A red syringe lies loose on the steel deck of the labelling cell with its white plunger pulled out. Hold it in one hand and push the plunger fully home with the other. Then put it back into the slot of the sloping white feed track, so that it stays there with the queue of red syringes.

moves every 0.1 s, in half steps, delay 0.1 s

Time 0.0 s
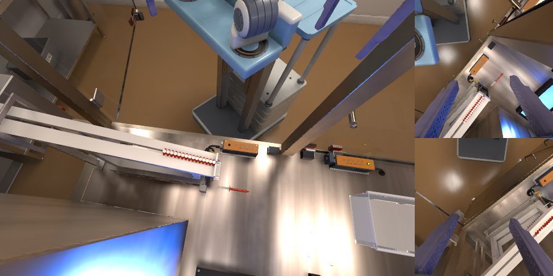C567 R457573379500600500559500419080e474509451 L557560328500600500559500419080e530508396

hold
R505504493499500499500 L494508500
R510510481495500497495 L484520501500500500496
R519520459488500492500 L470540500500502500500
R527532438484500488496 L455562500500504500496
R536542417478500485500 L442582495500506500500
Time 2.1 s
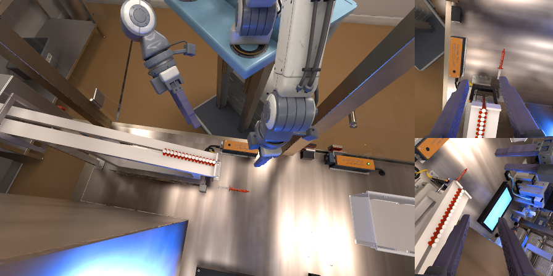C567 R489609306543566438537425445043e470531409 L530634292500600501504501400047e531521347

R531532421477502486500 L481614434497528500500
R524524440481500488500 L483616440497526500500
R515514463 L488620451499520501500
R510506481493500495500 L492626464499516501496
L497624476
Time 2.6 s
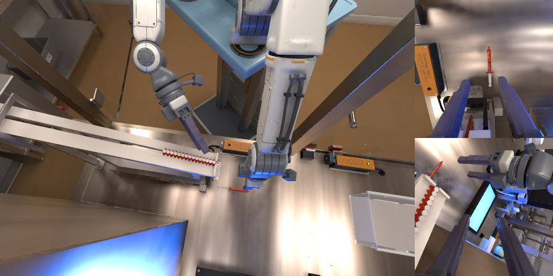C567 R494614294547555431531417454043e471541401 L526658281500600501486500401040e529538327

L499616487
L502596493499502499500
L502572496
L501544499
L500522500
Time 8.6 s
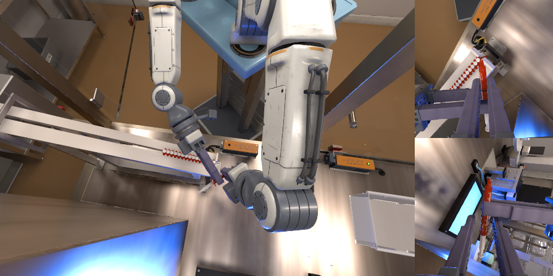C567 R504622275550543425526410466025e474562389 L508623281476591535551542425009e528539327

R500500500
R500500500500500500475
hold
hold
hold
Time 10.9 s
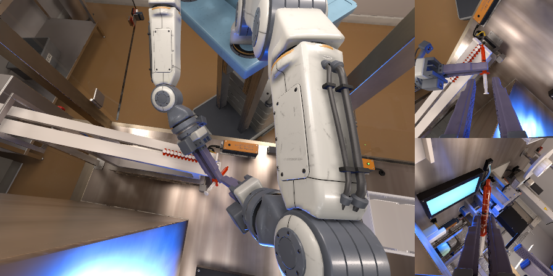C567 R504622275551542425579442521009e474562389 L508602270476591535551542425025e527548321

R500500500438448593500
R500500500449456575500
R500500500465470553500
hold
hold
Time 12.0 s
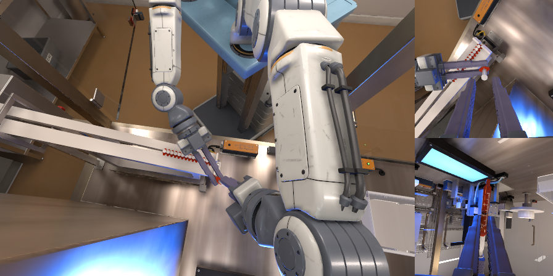C567 R504622275550542425583500556009e474562389 L507603270476591535551542425022e527548321

L492530510
L492528510503500500500
L494524508
L497516505
hold
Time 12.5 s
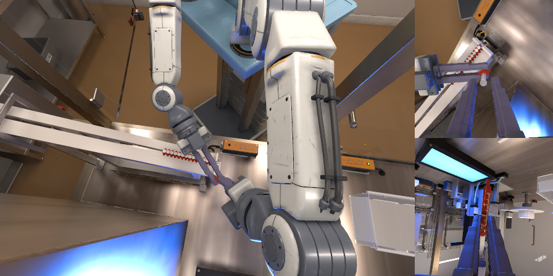C567 R504622275550542425583500556009e474562389 L506609272476590537551544426022e527547321

hold
hold
hold
L500498500499500501478
hold
hold
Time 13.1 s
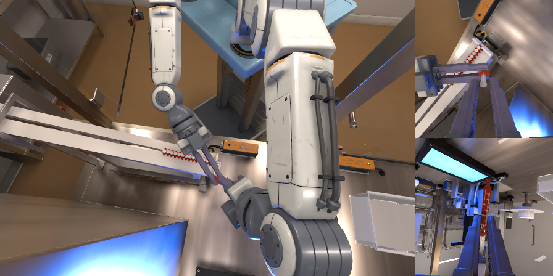C567 R504622275550542425583500556009e474562389 L506609272476590537550544426010e527547322

hold
L500506503
L495514507
L494522511
L492528512
L491530514
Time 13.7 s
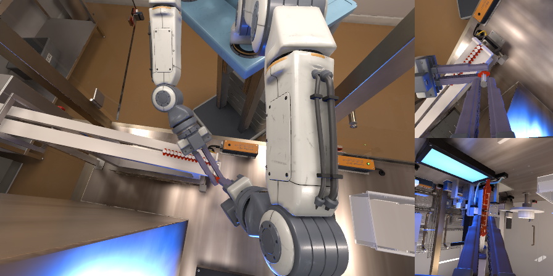C567 R504623275550542425583500556009e474562389 L505611273476590536550544426010e527545323

L492530512
L492526512
L494522511
R500498500 L495516507
hold
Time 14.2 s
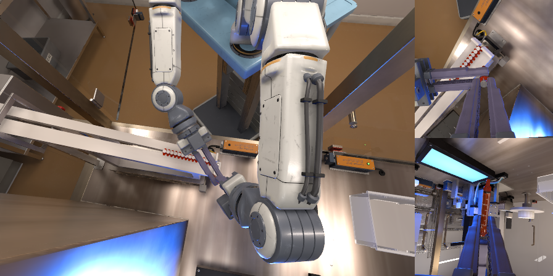C567 R504622275550542425583500556009e474562389 L504617275476590536551544426010e526544323

hold
hold
R500496500500498500521
hold
R500500500
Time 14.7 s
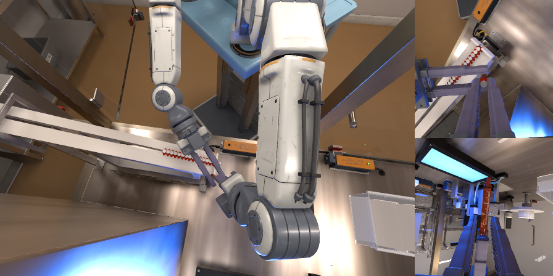C567 R504622275551543425583500556030e474562389 L504618275476590536550544426010e526544323

R500504500500500500500
R500500503
R492494512
R487488528500500500505 L499498501500502500500
R487486555 L491498508497506500500
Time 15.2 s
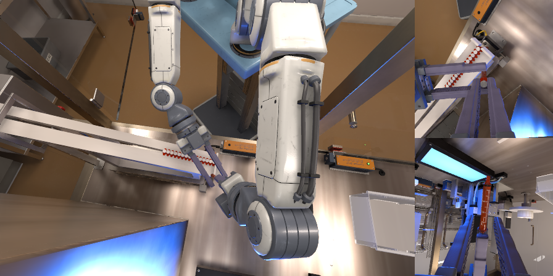C567 R503622276551543425583500556031e474562389 L504618275476590536550544426010e526544323

R496488579 L481496515493510501500
R510494604 L465490524487518501500
R522500617500500500504 L451486533483524502500
R526502616 L438484542479532503500
R527504608 L431482546474536504500
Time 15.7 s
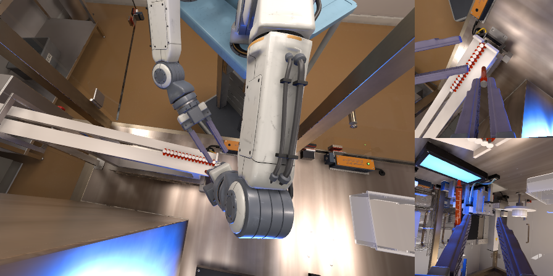C567 R505620297551542425583500556039e475543398 L496616280479593531539537416010e521536330

R522504585 L426480550473538506500
R518504562 L424480550471538504500
R509502535 L424480550473538503500
L424480550474538504500
L424480550474538504500
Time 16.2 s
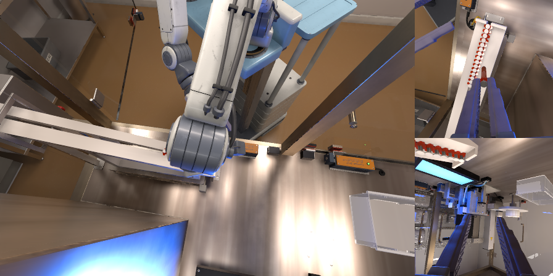C567 R508621309551542425583500556039e476537403 L480612291483597517513520403010e515525344

L424482550474538504500
L424490550474536504500
L427500547477532504500
L438510539483524505500
L453516529489516502500
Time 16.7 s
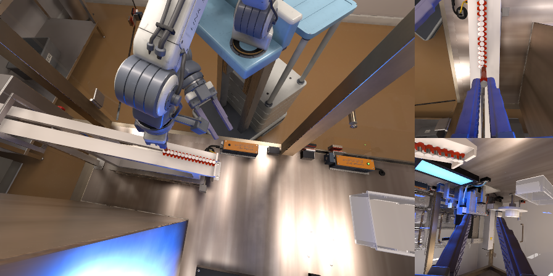C567 R508621309551542425583500556039e476537403 L466610300484598505490504401010e511520354

L472514517
hold
hold
L500500500
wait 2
L499512499
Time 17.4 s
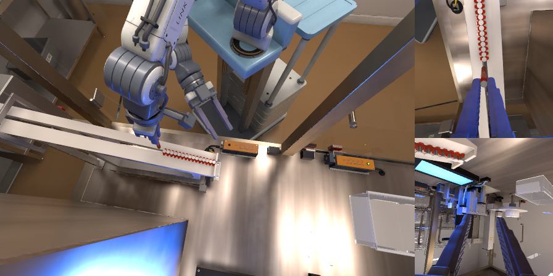C567 R508621309551542425583500556039e476537403 L462612303483599503485500401010e509519357

L496524496500502503500
L495534497
L493538498
L493542501
L491548502
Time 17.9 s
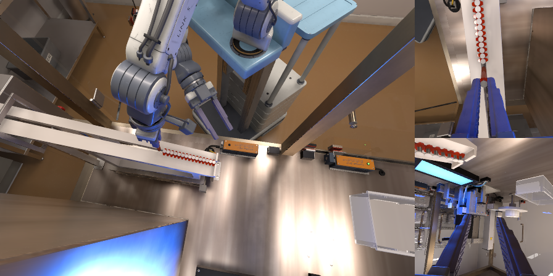C567 R508621309551542425583500556039e476537403 L460619302482598503484500401010e507521354

L490558501
L489566502
L489568502
L489562502
L491548502
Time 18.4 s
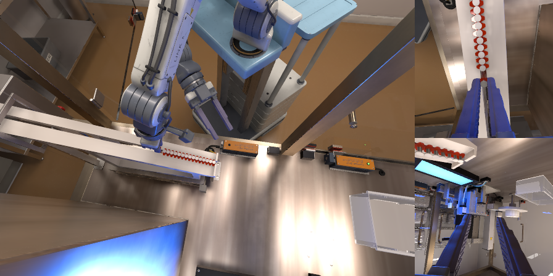C567 R508621309551542425583500556039e476537403 L458632303482598503484500401010e503526349

L494536503
hold
L499510501
hold
hold
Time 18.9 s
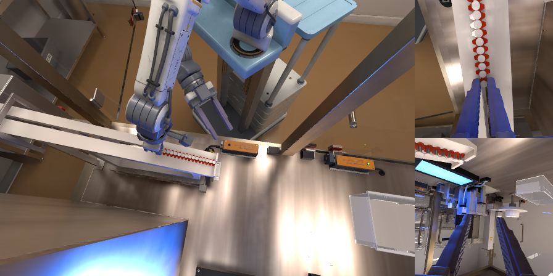C567 R508621309551542425583500556039e476537403 L457637303482598503484500401010e501527348

hold
L500498500500498500516
hold
hold
hold
L501498499
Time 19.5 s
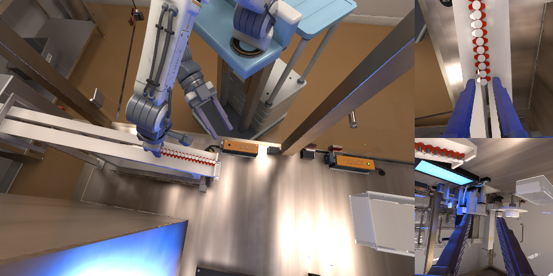C567 R508621309551542425583500556039e476537403 L457637303482598503484500401026e501527348

L503486500
L506470497500502500505
L510446499
L514426498500500500507
L517414498
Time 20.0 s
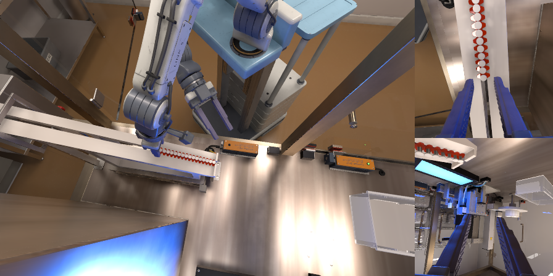C567 R508621309551542425583500556039e476537403 L458631303482598503484500401035e503526349

L517412498
L513426499
L510446499
L506468500
hold
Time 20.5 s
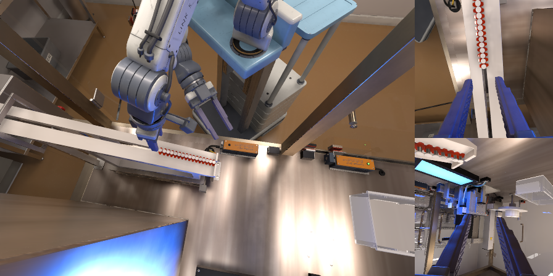C567 R508621309551542425583500556039e476537403 L461615302482598503484500401035e509520356

hold
hold
hold
hold
hold
